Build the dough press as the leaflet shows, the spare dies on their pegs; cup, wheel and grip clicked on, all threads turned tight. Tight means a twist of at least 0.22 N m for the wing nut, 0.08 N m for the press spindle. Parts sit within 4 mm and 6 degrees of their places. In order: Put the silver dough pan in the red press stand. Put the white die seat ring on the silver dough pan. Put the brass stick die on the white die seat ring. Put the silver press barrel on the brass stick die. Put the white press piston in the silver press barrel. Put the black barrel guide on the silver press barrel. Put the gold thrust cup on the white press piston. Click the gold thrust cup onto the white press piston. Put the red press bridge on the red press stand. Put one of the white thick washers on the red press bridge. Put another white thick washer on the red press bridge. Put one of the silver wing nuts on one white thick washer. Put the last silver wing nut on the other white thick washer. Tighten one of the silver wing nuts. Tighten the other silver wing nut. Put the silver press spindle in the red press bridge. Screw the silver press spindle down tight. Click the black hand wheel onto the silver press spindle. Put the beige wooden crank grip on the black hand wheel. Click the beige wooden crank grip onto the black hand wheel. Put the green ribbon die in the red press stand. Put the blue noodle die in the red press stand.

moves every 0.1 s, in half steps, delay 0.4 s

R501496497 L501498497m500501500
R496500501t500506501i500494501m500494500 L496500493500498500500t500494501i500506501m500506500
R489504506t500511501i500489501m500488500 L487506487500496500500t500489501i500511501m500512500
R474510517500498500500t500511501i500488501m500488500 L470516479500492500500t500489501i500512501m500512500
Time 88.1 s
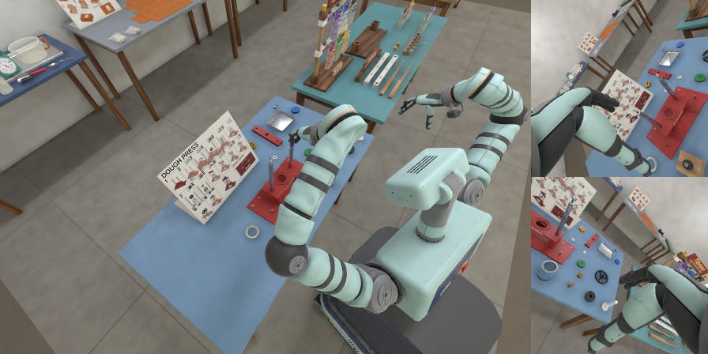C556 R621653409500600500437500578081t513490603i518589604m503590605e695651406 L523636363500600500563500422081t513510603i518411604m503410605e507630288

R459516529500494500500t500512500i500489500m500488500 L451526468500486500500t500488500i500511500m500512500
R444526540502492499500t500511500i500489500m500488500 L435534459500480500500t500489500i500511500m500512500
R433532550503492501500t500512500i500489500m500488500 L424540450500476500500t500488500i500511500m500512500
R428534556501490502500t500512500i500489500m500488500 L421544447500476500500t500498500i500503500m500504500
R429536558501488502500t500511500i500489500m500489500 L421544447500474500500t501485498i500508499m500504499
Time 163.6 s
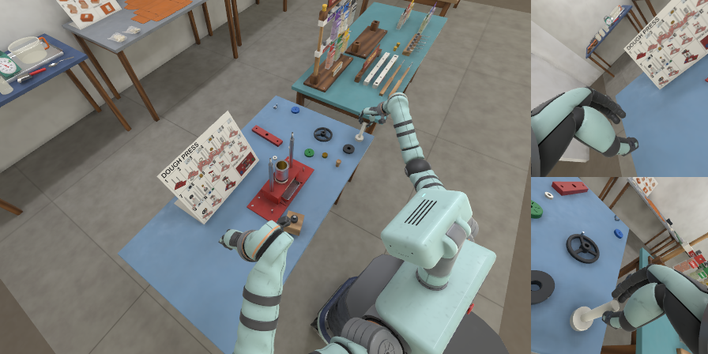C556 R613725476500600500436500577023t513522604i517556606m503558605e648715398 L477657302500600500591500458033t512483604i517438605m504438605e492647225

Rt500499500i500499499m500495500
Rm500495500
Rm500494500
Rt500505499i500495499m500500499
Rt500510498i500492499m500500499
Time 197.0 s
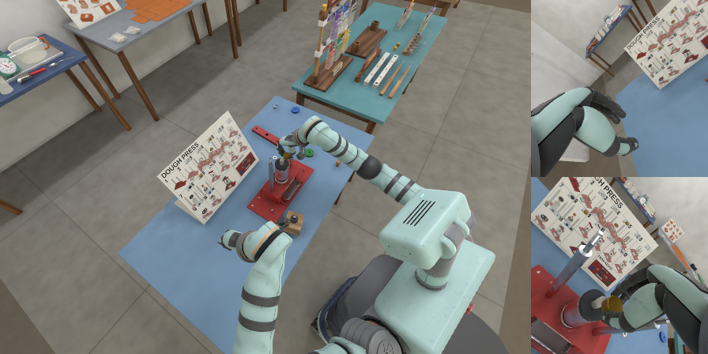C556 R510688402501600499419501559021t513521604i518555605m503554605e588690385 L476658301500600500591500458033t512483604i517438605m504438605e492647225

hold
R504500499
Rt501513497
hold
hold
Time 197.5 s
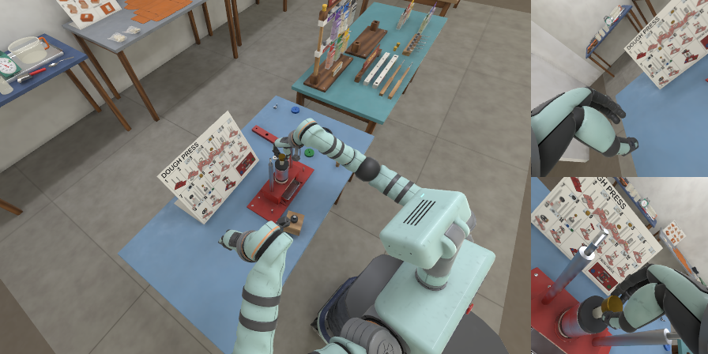C556 R508692403500600500418500557021t513521604i518555605m503554605e587690384 L477658301500600500591500458033t512483604i517438605m504438605e492647225

hold
hold
R506496500
hold
R506496500
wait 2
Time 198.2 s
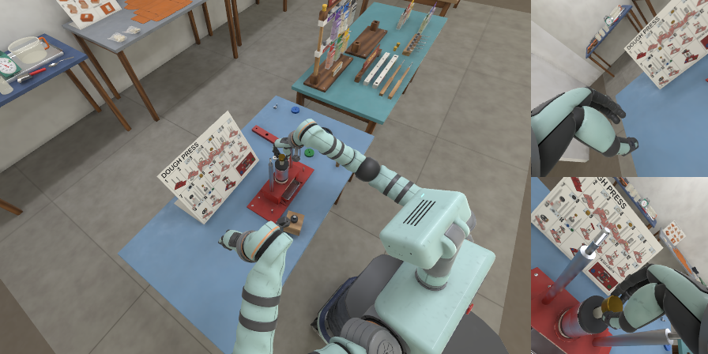C556 R507692403500600500418500557021t513521604i518555605m503554605e587691384 L477658301500600500591500458033t512483604i517438605m504438605e492647225

R504500499495500504500
R504502499492500507500
R504502501
R504502499
R503502497
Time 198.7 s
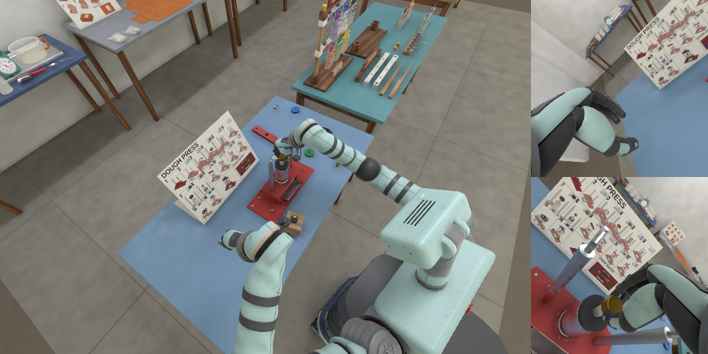C556 R508692403499600499418500557021t513521604i518555605m503554605e587691384 L477658301500600500591500458033t512483604i517438605m504438605e492647225

R504502499t500513497m501496499
R504502499
R504502499
hold
hold
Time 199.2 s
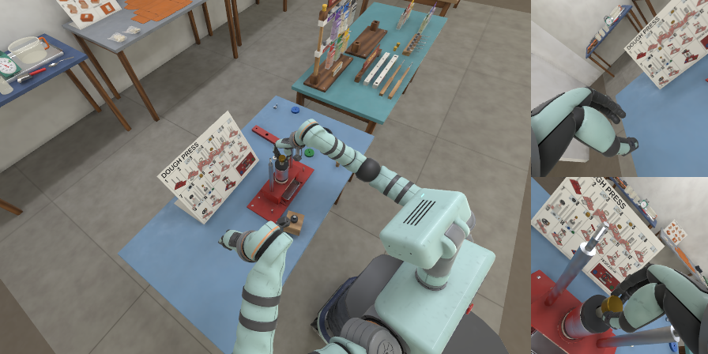C556 R508694403497600496418499557021t513521604i518555605m503554605e588693385 L477658301500600500591500458033t512483604i517438605m504438605e492647225

R504496499
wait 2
R504500499
R504502499
R504502499t503513497i499491497m500496498
R504502501
hold
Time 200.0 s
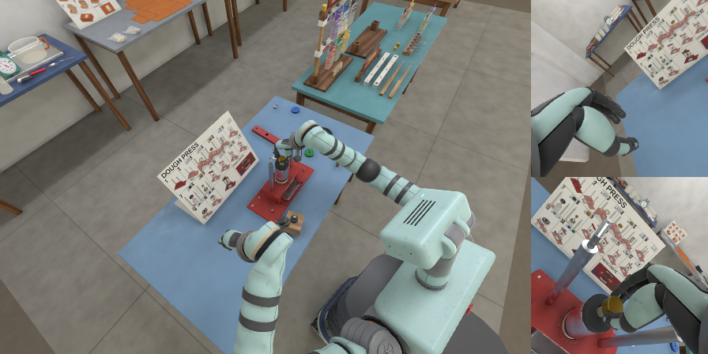C556 R508695403497600496418499557021t512521604i518554605m504555605e589694385 L477658301500600500591500458033t512483604i517438605m504438605e492647225

R504498499
hold
hold
Rt501510498i499493498m500498499
Rt500503500i500498500m500499500
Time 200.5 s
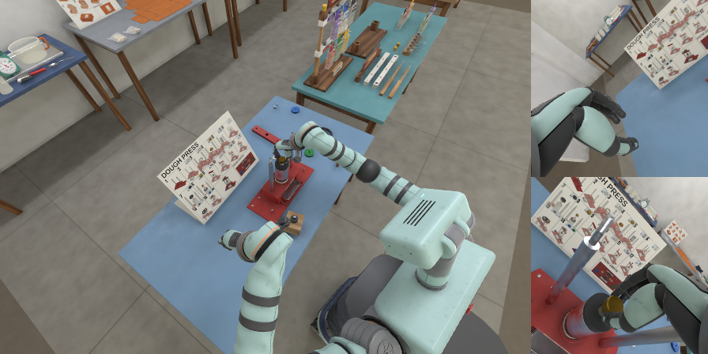C556 R508696403497600496418499557021t513520604i518554605m504554605e589695385 L477658301500600500591500458033t512483604i517438605m504438605e492647225

Rt500499500i500501500m500501500
Rt500499500i500501500m500501500
Rt500498500i500502500m500502500
Rt500498500i500502500m500503500
Rt500496500i500506500m500506500
Rt500497500
Rt500499500m500504500
hold
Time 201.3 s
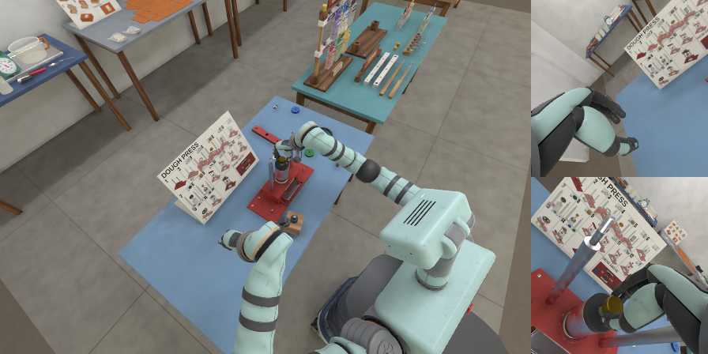C556 R508696403497600496418499557025t513518604i517556606m504556605e589695385 L477658301500600500591500458033t512483604i517438605m504438605e492647225

hold
R504494499
R504490499502500499500
R504482499503500497500
R506476498505500496500
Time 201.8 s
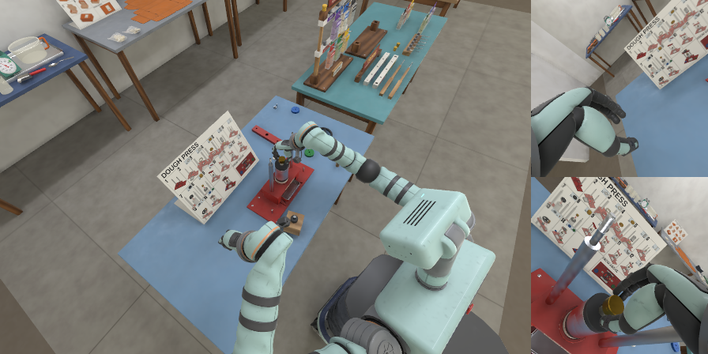C556 R508696403497600496418499557034t512516604i518562606m504562605e589695385 L477658301500600500591500458033t512483604i517438605m504438605e492647225

R506476498
R504482499503500497500
hold
R504494499
hold
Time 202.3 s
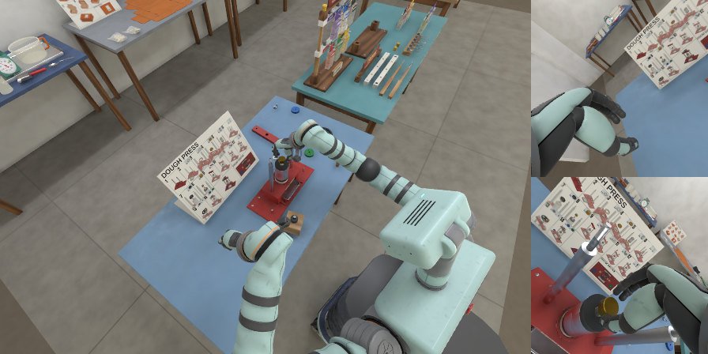C556 R508693403499600499418500557034t512516604i518562606m504562605e588692384 L477658301500600500591500458033t512483604i517438605m504438605e492647225

hold
Rt500504500i500496500m500498501
R504498501t500506500i500494500m500496501
R504498501499500503500i500494500m500495500
R504498499t500505500i500494500m500494500
R504498499500500500500t500504500i500494500m500494500
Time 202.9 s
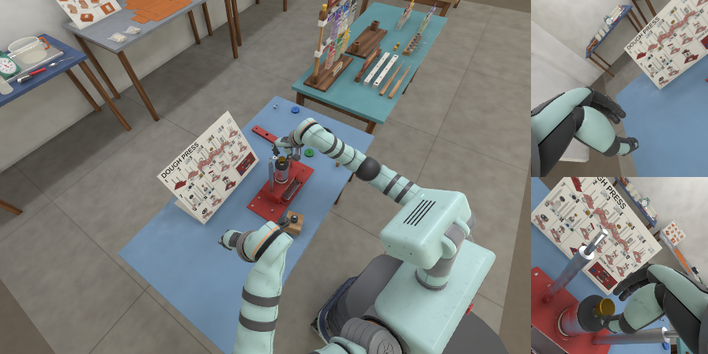C556 R508691403500600500418500557034t512516604i518562606m504562605e587690384 L477658301500600500591500458033t512483604i517438605m504438605e492647225

R504500499t500504500i500494500m500495500
Rt500504500i500493500m500494500
Rt500504500i500493500m500494500
Rt500504500i500493500m500494500
R504498499t500505500i500493499m500494499
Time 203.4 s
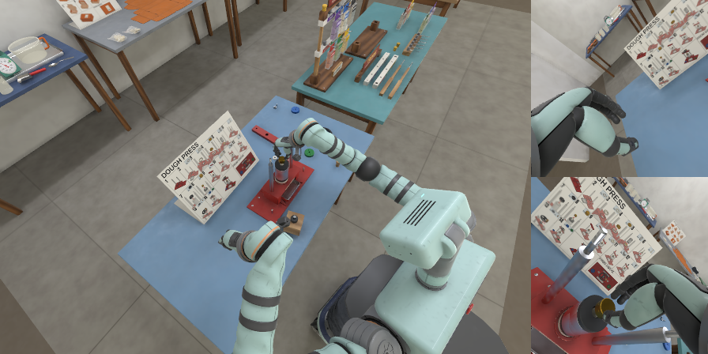C556 R508692403500600500418500557018t513523604i517553606m504554606e587691384 L477658301500600500591500458033t512483604i517438605m504438605e492647225

Rt500505500i500495499m500494499
R504498499t500505500m500495500
Rt500505500
R504498501t500505500
R504500501t500503499i500498499m500499499
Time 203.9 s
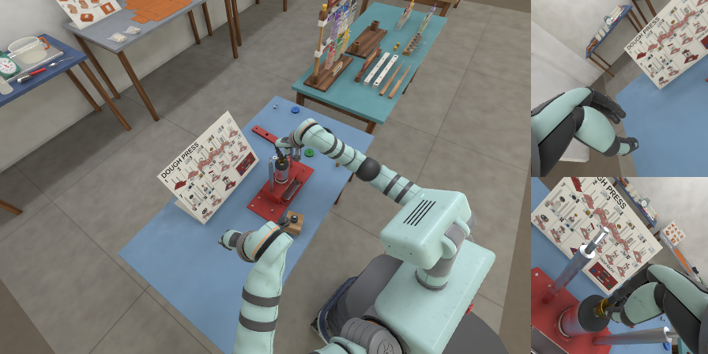C556 R508692403500600500418500557003t513529605i518543606m504546605e587691384 L477658301500600500591500458033t512483604i517438605m504438605e492647225

R504502499t501507497i500495498m500497498
R504504499t501506498m500498499
R504506499t500505499i500497499m500499500
R504510499t501508497i499494498m500498499
R503514501t502513495i498491496m500496498
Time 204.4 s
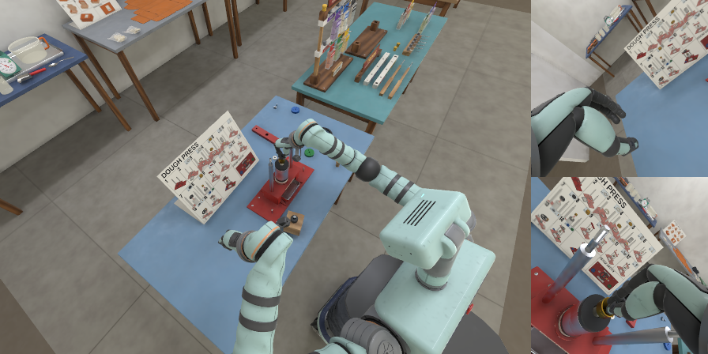C556 R508693403500600500418500557000t513534605i518542605m504542605e587691384 L477658301500600500591500458033t512483604i517438605m504438605e492647225

R503518501
R503522501t502513495
R501524504
R502526506
hold
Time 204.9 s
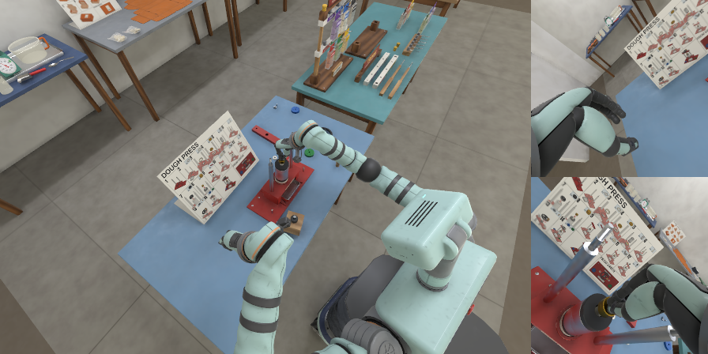C556 R508693402499600500418499557000t512535604i517542605m503540604e588692384 L477657301500600500591500458033t512483604i517438605m504438605e492647225

hold
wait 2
R501516504
R501506504
R503496503
R505486503
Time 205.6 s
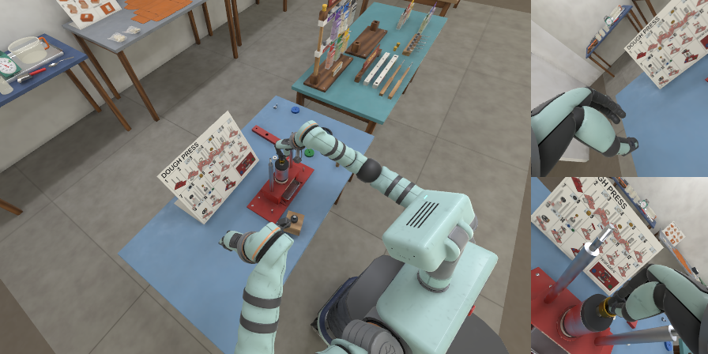C556 R508693402499600500418499557000t511536604i516541605m503540604e588693384 L477658301500600500591500458033t512483604i517438605m504438605e492647225

R504486501
R505490496
hold
hold
hold
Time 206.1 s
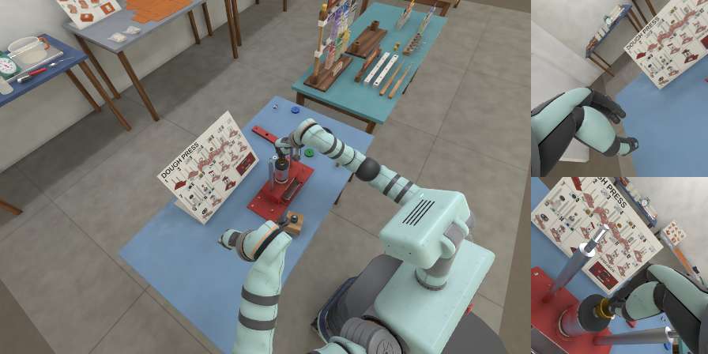C556 R508692403500600500418500557000t511536604i516542605m503540604e587691384 L476658302500600500591500458033t512483604i517438605m504438605e492647225

hold
hold
R504498499t502505499i501496499m501500500
Rt501502499i501498499m500501500
hold
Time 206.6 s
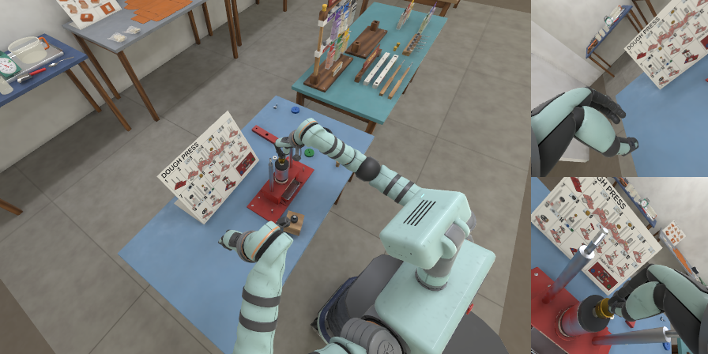C556 R508692403500600500418500557000t511536604i516542605m503540604e587691384 L477657301500600500591500458033t512483604i517438605m504438605e492647225

R503500501t501502499
Rm500499500
Rt501501499i501502501m500502501
R504496499t501492501i501513503m500511502
Rt500481500i502523501m499520501
Rt500479500i501524501m500521500
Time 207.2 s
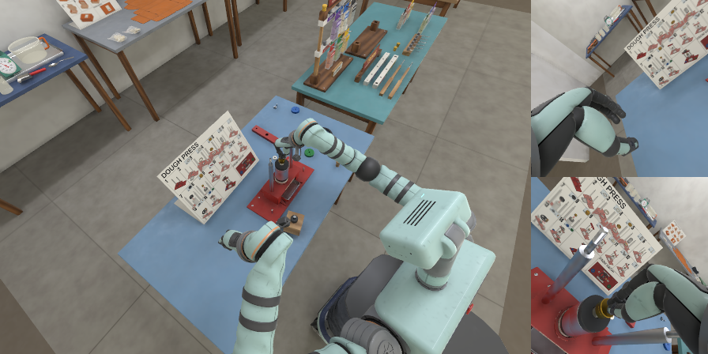C556 R508692403500600500418500557000t512534604i517540605m503541604e587691384 L477657301500600500591500458033t512483604i517438605m504438605e492647225

Ri500520499m501516499
Ri499509498
Rt501497500
Rt501500500i499499499m500501500
hold
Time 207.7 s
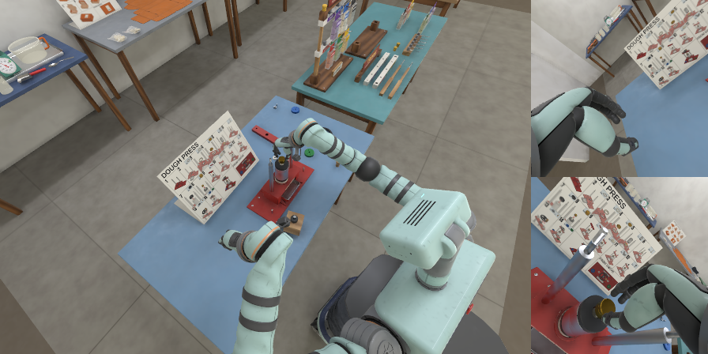C556 R508692403500600500418500557032t512516605i519562607m503560606e587691384 L477657301500600500591500458033t512483604i517438605m504438605e492647225

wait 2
R504498499
R504506499
R504516499
R504518499
R504516501
R504510501
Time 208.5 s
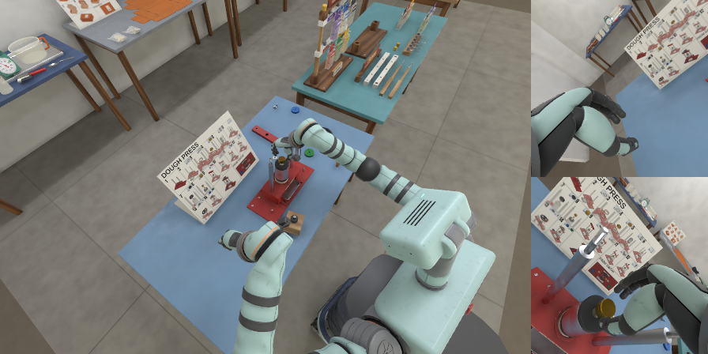C556 R508692403500600500418500557041t513513604i518566605m504566605e587691384 L477657301500600500591500458033t512483604i517438605m504438605e492647225

hold
hold
hold
hold
R504496499
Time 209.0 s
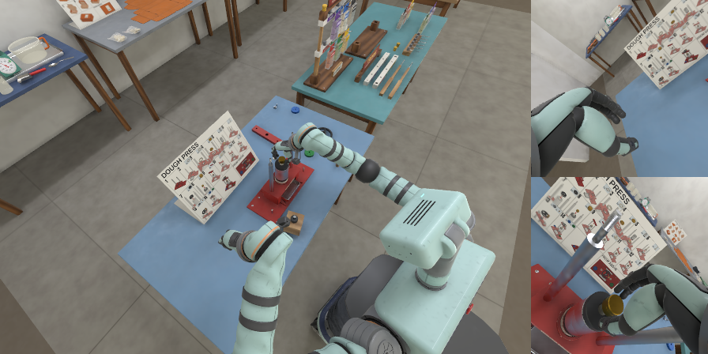C556 R508697403500600500418500557041t513513604i518566605m504566605e588694384 L477658301500600500591500458033t512483604i517438605m504438605e492647225

R505494496
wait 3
Rt500505500i500495500m500495500
hold
Ri500495500m500495500
Rt500504500i500495500m500495500
Rt500504500i500495500m500495500
